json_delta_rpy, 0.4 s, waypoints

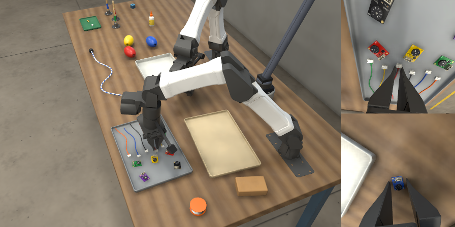R 266 -130 13, -6 -12 -99, -76 65 -3, 34. L 494 148 17, 3 -19 -98, 100 10 1, 11. Camera 643 844 834, -21 -70 -68, -95 30 -2

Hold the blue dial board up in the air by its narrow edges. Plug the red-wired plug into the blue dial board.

{"right": {"position": {"x": -2.4, "y": 1.9, "z": -0.4}, "rotation": {"roll": 0.5, "pitch": -0.1, "yaw": 0.1}, "grip": 0.21}, "left": {"position": {"x": 1.0, "y": -0.1, "z": 0.0}, "rotation": {"roll": 0.8, "pitch": -0.1, "yaw": -0.2}, "grip": 0.09}}
